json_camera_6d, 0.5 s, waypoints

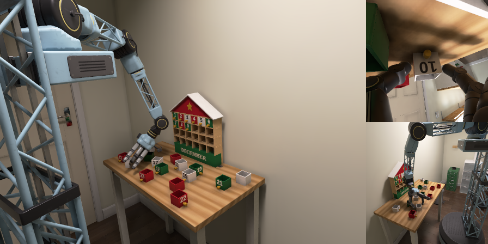R -289 223 1320, -59 81 7, -3 7 -100, 60, tips 0 -43 176, 30 123 158, 0 41 178, -30 125 157. Camera 562, -7 -97 -25
{"arm": {"position": [-0.289, 0.223, 1.320], "rotation": [0.810, 0.586, 0.016, -0.030, 0.069, -0.997], "gripper": 0.060, "thumb": [0.000, -0.043, 0.176], "index": [0.030, 0.123, 0.158], "middle": [0.000, 0.041, 0.178], "ring": [-0.030, 0.125, 0.157]}}

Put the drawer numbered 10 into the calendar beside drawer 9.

{"arm": {"position": [-0.289, 0.223, 1.321], "rotation": [0.811, 0.585, 0.016, -0.030, 0.070, -0.997], "gripper": 0.044, "thumb": [0.000, -0.035, 0.176], "index": [0.030, 0.125, 0.157], "middle": [0.000, 0.032, 0.178], "ring": [-0.030, 0.124, 0.157]}}
